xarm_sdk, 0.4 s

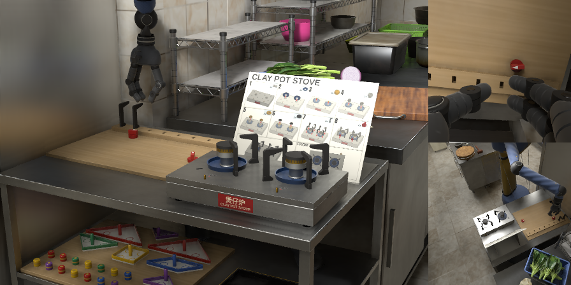R 881 -586 943, 1 5 -100, 43 90 5, 23, tips 0 -23 176, 15 22 178, -15 22 178. Base. Camera -1323 -909 1450, 96 4 -29, 4 -100 -2
arm.set_servo_cartesian([881.4, -586.1, 943.1, 177.0, -0.8, 154.6])
arm.set_gripper_position(126)
arm.move_thumb(0.0, -23.1, 176.3)
arm.move_index(15.2, 21.9, 178.3)
arm.move_middle(-15.2, 21.9, 178.2)
base.move(0.0, 0.0, 0.0)

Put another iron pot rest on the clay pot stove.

arm.set_servo_cartesian([952.4, -546.5, 931.9, 177.4, -0.5, 150.7])
arm.set_gripper_position(125)
arm.move_thumb(0.0, -23.2, 176.2)
arm.move_index(15.2, 22.0, 178.2)
arm.move_middle(-15.2, 22.0, 178.1)
